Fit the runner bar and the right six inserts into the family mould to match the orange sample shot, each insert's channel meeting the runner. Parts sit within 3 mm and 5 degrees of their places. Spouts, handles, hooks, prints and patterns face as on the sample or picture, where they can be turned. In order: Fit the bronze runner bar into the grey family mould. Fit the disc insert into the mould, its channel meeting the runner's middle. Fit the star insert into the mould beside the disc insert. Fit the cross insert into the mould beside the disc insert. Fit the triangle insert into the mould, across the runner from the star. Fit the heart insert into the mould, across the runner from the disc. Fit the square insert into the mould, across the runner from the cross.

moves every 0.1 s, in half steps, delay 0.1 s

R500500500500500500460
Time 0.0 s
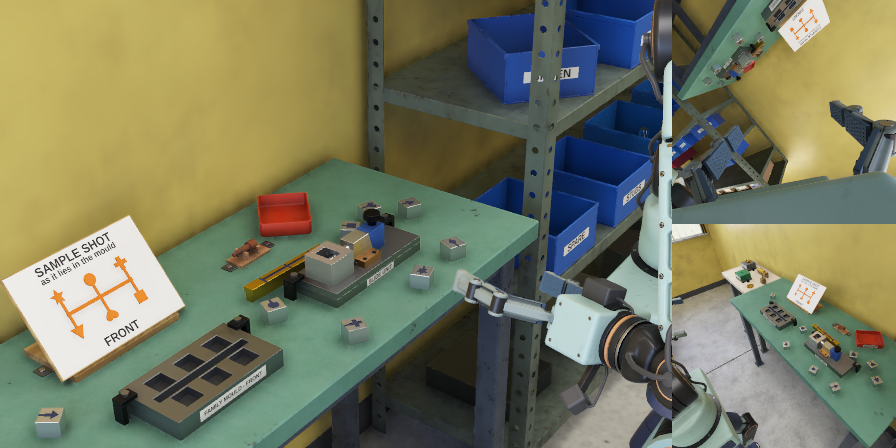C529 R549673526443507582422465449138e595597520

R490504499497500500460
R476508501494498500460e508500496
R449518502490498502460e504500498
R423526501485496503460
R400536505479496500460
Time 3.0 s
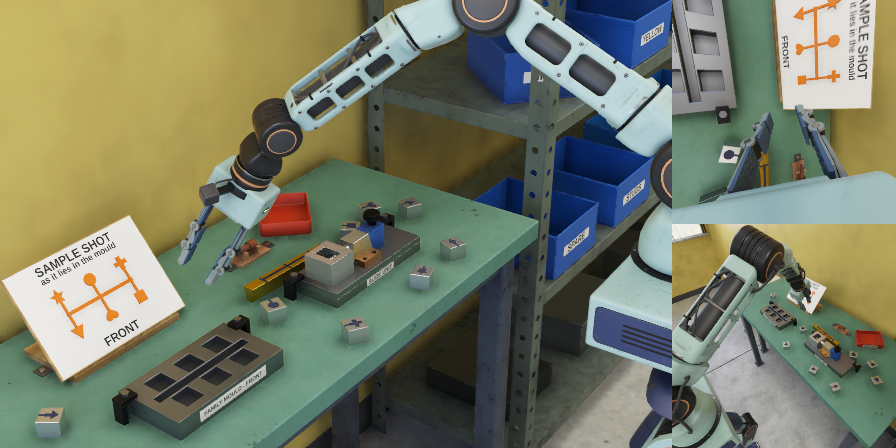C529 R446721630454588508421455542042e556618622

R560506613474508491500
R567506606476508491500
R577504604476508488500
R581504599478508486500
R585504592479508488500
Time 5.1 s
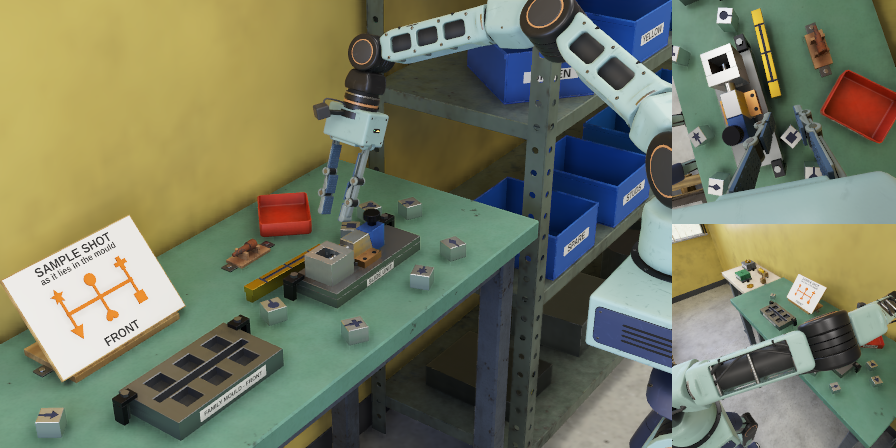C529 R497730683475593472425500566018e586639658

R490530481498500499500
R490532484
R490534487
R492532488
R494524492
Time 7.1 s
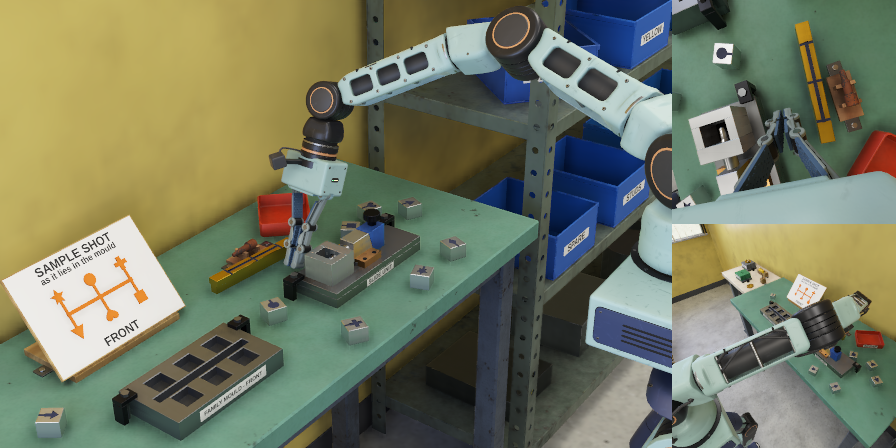C529 R480741662475593472425501566003e573643652

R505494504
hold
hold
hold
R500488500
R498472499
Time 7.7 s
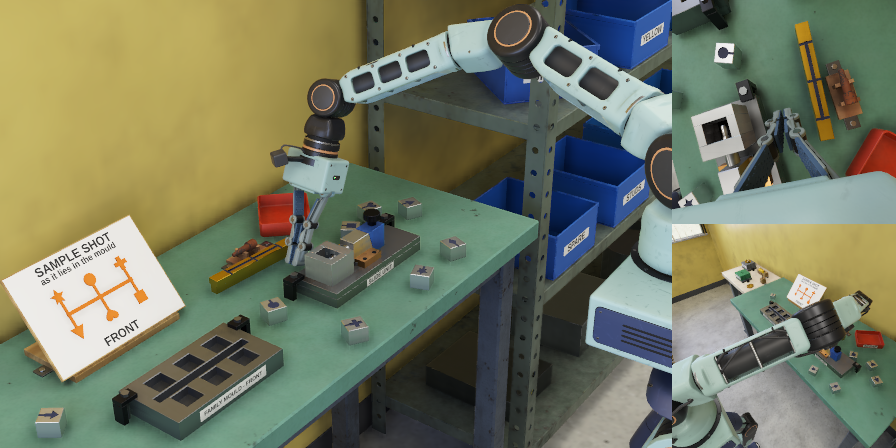C529 R480740662475593471425501566003e573642652

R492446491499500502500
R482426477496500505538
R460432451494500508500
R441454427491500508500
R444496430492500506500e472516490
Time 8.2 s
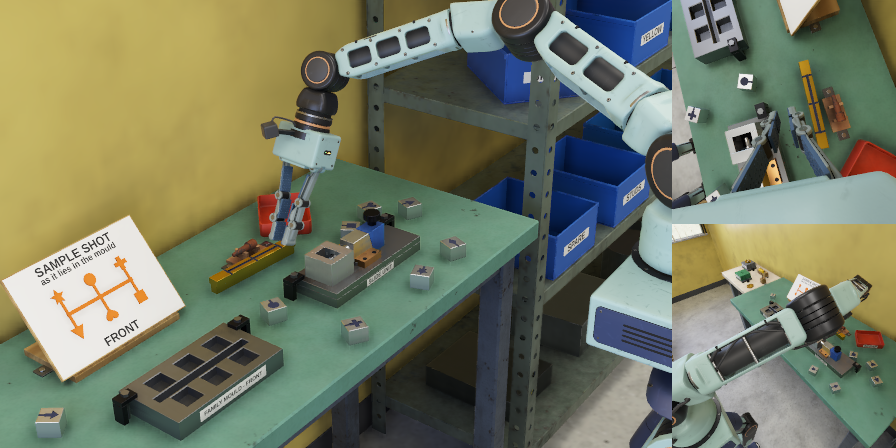C529 R470724650470590467425500566037e572635648

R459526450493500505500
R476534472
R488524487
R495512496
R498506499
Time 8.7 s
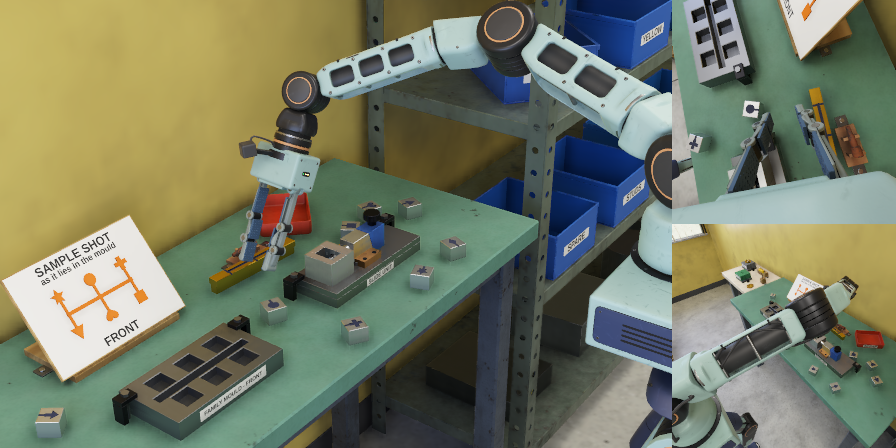C529 R466730644469588465425500566041e568640647

hold
hold
hold
R502490501
R502478501
R503458500
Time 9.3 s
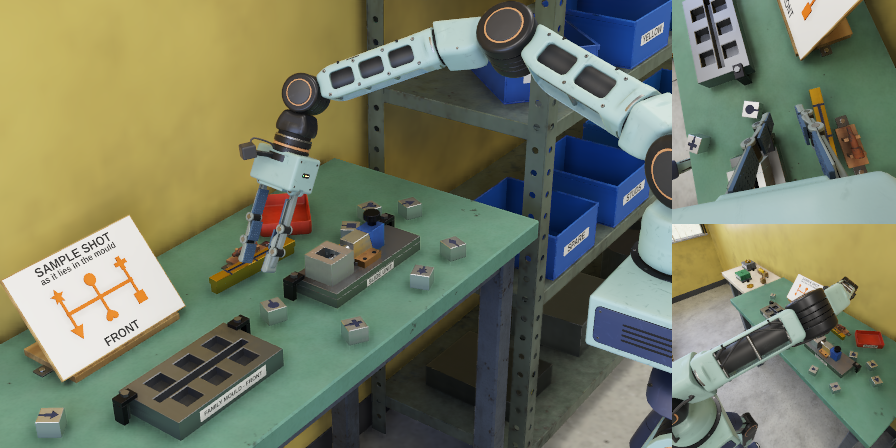C529 R466728644469588465425500567041e568639647

R508442496
R525430489
R538430482
R538452482
R532482487
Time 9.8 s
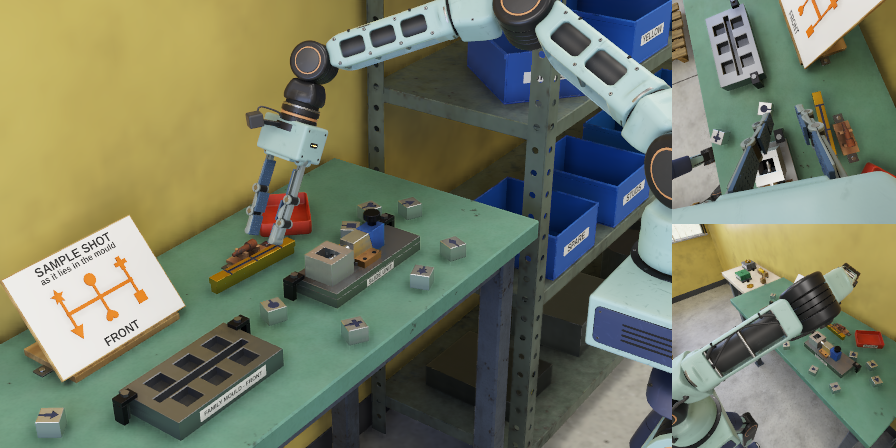C529 R473712641469588465426500567041e577625647

R515498494
R505500497
hold
R500500500
hold
B504504500
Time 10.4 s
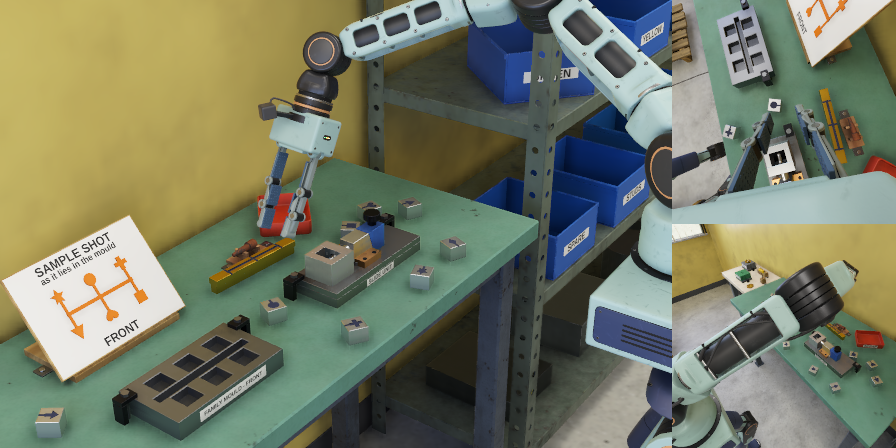C529 R475712640469588465425500567041e579623647

B512511500
B520518500
B527524500
B532529500
B535531500
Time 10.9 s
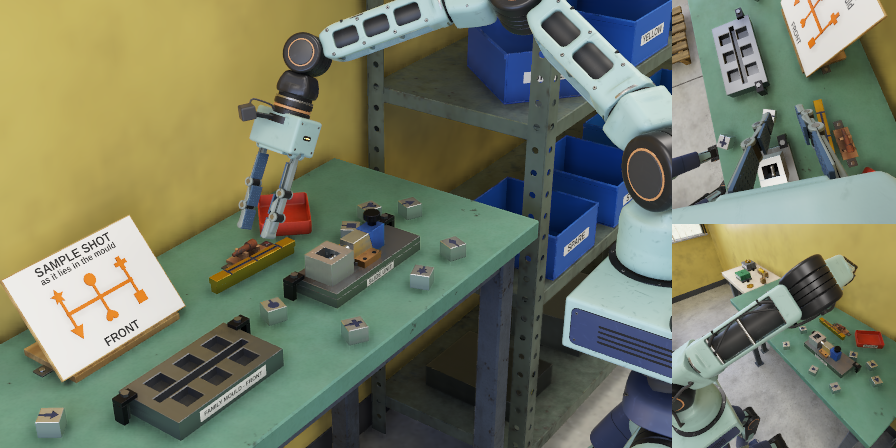C529 R462712639469588465425500567041e563623646

B536533500
B535532500
B531528500
B526524500
B520518500
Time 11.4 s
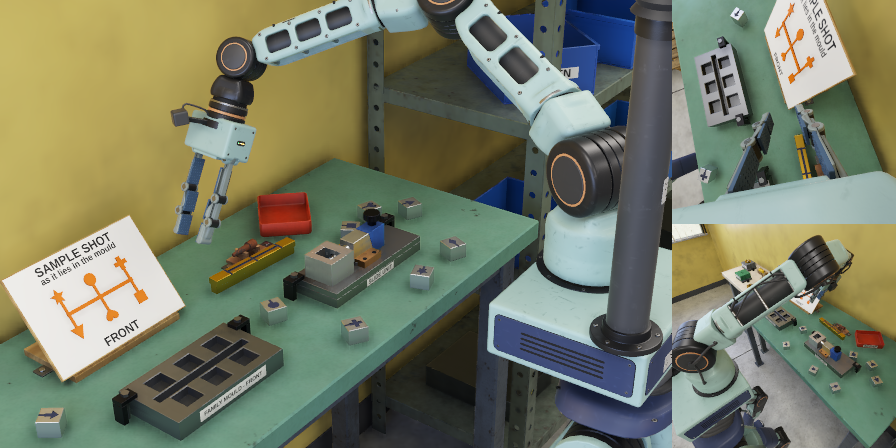C529 R435712637469588465425500566041e539623644

B513511500
hold
hold
hold
hold
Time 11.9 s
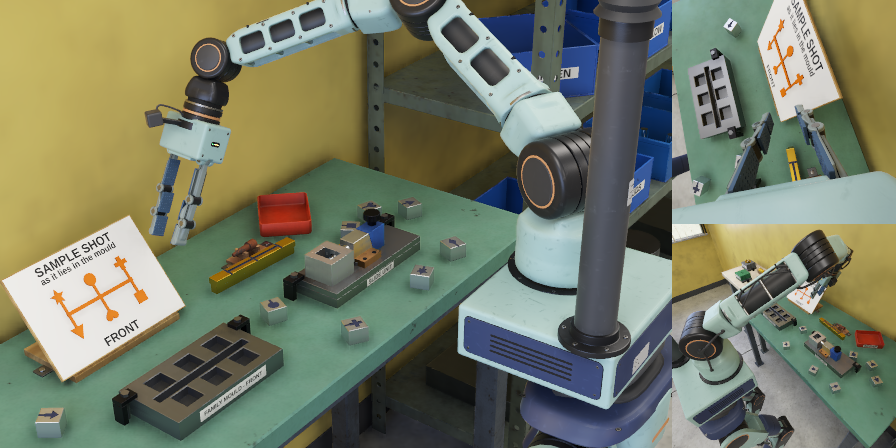C529 R431712636469588465425500567041e535623643

hold
hold
R508504506
R516512516
R531524529501500498500
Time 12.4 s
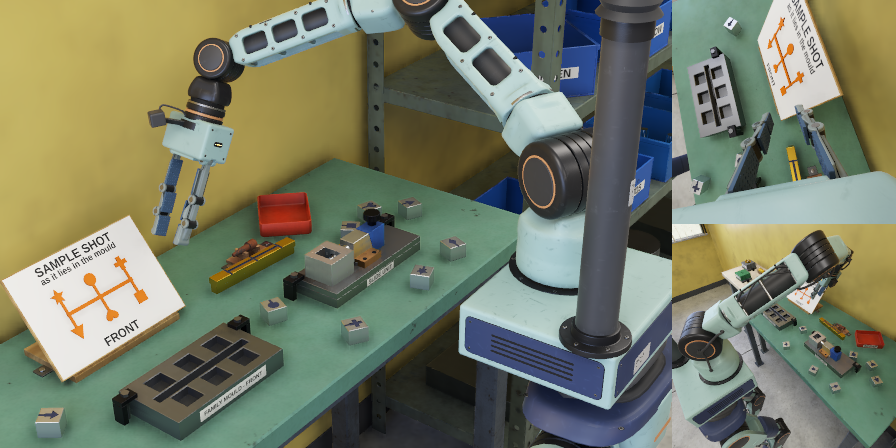C529 R433713638469588465425500567041e536623644

R546536541503502497500
R560544556503502497500
R568552562504502498500
R560552556504502498500
R545542540503502497500
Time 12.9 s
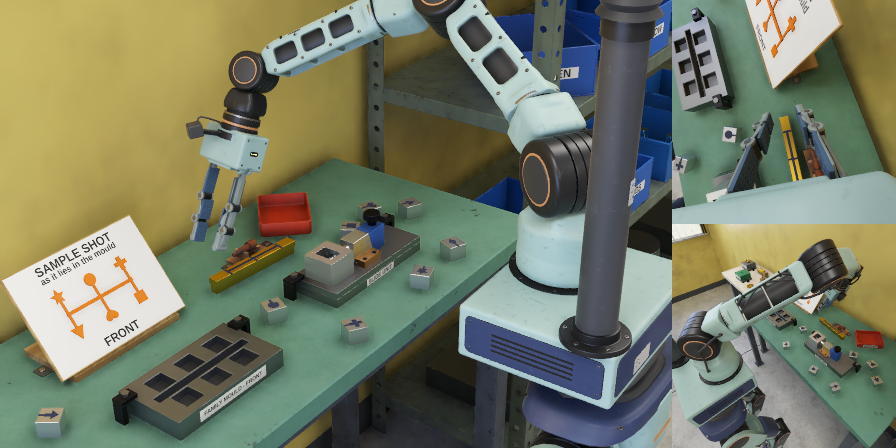C529 R448725652470590468427500568041e546626650

R525530521
R509522508
R502512501
hold
hold
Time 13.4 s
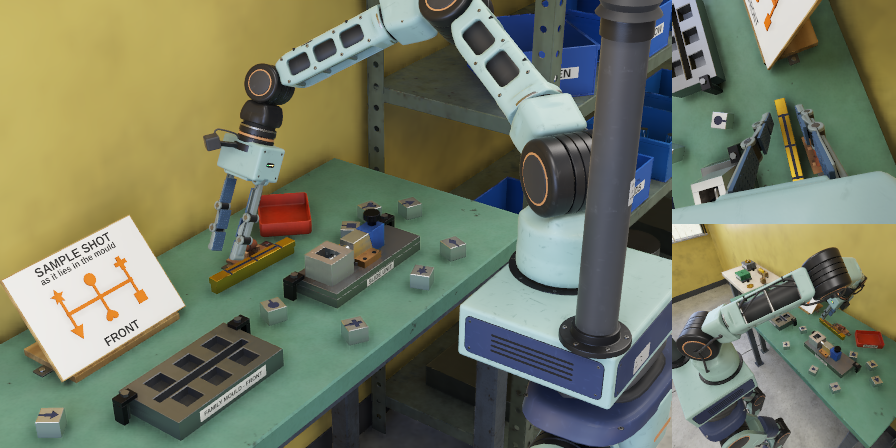C529 R451730655471590469427500568041e547628652

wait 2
R500506497
R498514493
R498522490
R496528489501498498500
R493528489
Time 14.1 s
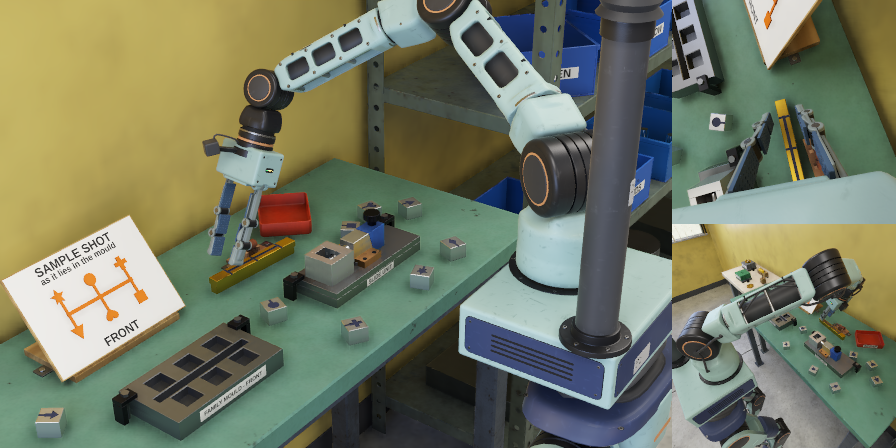C529 R451734654471591469427500568041e545630652

R492524491
R495516496
R498508499
R498504499
hold
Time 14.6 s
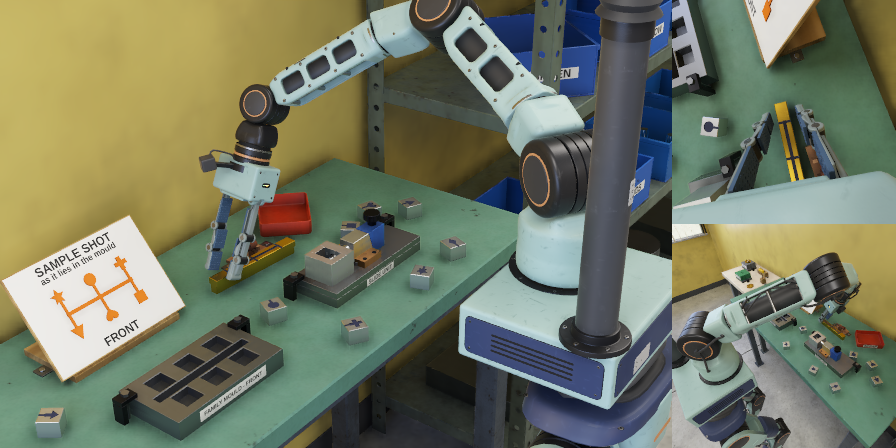C529 R450739652472591469426500568041e543632652

hold
R500500500500500500468
hold
hold
hold
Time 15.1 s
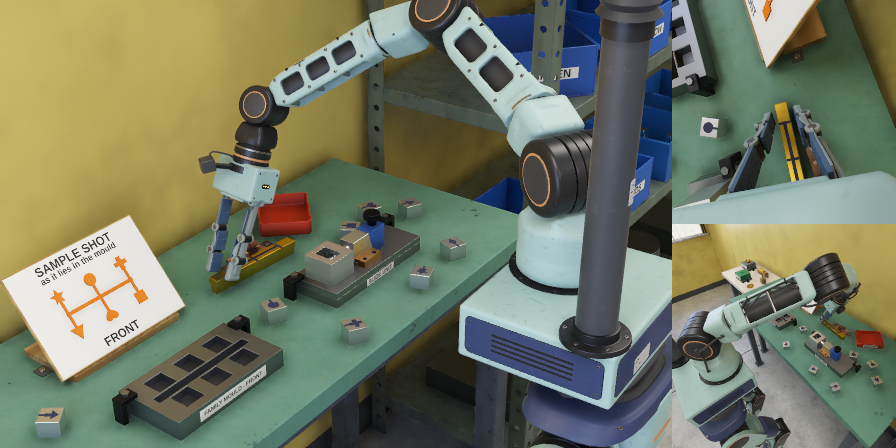C529 R450739652472591469426500568021e543632652

hold
hold
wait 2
R504500498
R511500493
R519500487
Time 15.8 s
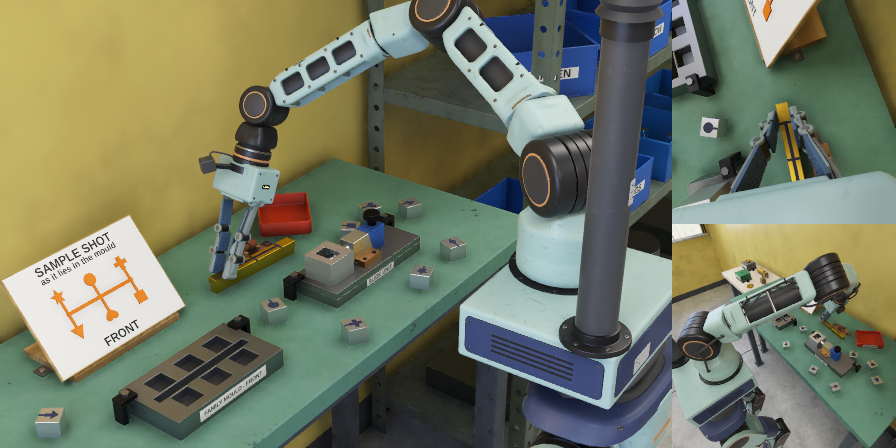C529 R450739651472591469426500567021e544631652

R527498481500502500500
R526498478
R525498479
R518498484
R513498490
